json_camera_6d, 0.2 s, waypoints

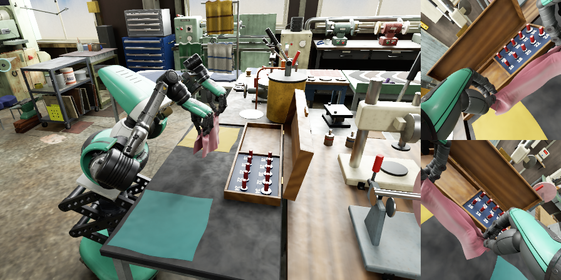R -27 -31 962, 4 88 48, 100 0 -9, 0, tips 14 37 125, 23 50 125, 7 52 126, -10 42 56, -22 42 51. L 25 -119 1120, 4 88 46, -91 -16 38, 0, tips 16 -48 121, 23 -57 126, 5 -55 125, -10 -43 56, -22 -42 51. Base. Camera 606, -3 -88 -47
{"right": {"position": [-0.027, -0.031, 0.962], "rotation": [0.076, -0.481, 0.874, 0.996, -0.002, -0.088], "gripper": 0.000, "thumb": [0.014, 0.037, 0.125], "index": [0.023, 0.050, 0.125], "middle": [0.007, 0.052, 0.126], "ring": [-0.010, 0.042, 0.056], "little": [-0.022, 0.042, 0.051]}, "left": {"position": [0.025, -0.119, 1.120], "rotation": [-0.409, 0.438, -0.801, -0.912, -0.160, 0.378], "gripper": 0.000, "thumb": [0.016, -0.048, 0.121], "index": [0.023, -0.057, 0.126], "middle": [0.005, -0.055, 0.125], "ring": [-0.010, -0.043, 0.056], "little": [-0.022, -0.042, 0.051]}, "base": [0.000, 0.000, 0.000]}

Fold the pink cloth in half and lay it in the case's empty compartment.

{"right": {"position": [-0.027, -0.031, 0.962], "rotation": [0.075, -0.476, 0.876, 0.997, 0.005, -0.083], "gripper": 0.000, "thumb": [0.021, 0.081, 0.100], "index": [0.018, 0.031, 0.116], "middle": [0.004, 0.029, 0.113], "ring": [-0.011, 0.043, 0.056], "little": [-0.021, 0.042, 0.051]}, "left": {"position": [0.025, -0.119, 1.122], "rotation": [-0.415, 0.439, -0.797, -0.910, -0.175, 0.377], "gripper": 0.000, "thumb": [0.020, -0.077, 0.103], "index": [0.019, -0.034, 0.115], "middle": [0.005, -0.037, 0.114], "ring": [-0.010, -0.043, 0.056], "little": [-0.021, -0.041, 0.051]}, "base": [0.027, 0.103, -0.002]}
